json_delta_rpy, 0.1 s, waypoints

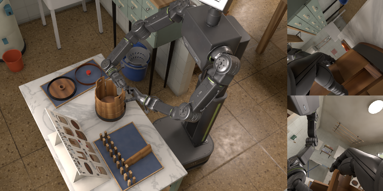R 457 -72 213, -24 83 -50, 11 53 84, 0, tips 0 51 97, 17 33 101, 6 41 105, -8 36 47, -19 35 43. L 463 -99 119, 96 -28 -5, 28 96 -1, 78, tips 12 6 104, 20 -84 106, 5 -85 106, -8 -34 55, -18 -33 50. Base. Camera 836 906 1637, -26 -52 -82, -92 38 6

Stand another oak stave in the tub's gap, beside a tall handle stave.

{"right": {"position": {"x": 0.6, "y": 0.8, "z": -0.8}, "rotation": {"roll": 0.0, "pitch": 0.0, "yaw": -0.5}, "thumb": {"thumb_x": 13.9, "thumb_y": 7.0, "thumb_z": -2.0}, "index": {"index_x": -0.5, "index_y": -2.0, "index_z": -0.4}, "middle": {"middle_x": -2.1, "middle_y": -10.4, "middle_z": -5.4}, "ring": {"ring_x": 0.0, "ring_y": -0.2, "ring_z": 0.9}, "little": {"little_x": 0.6, "little_y": -0.6, "little_z": 1.2}}, "left": {"position": {"x": 0.1, "y": -0.1, "z": 0.0}, "rotation": {"roll": -0.1, "pitch": -0.1, "yaw": -0.4}, "grip": 0.91, "thumb": {"thumb_x": 0.0, "thumb_y": -3.5, "thumb_z": 0.0}, "index": {"index_x": 0.0, "index_y": 3.0, "index_z": 0.0}, "middle": {"middle_x": 0.0, "middle_y": 2.5, "middle_z": 0.0}, "ring": {"ring_x": 0.0, "ring_y": 0.1, "ring_z": -0.1}, "little": {"little_x": 0.1, "little_y": 0.0, "little_z": 0.1}}, "base": {"forward": 0.1, "left": -0.3, "turn_left": 0.0}}
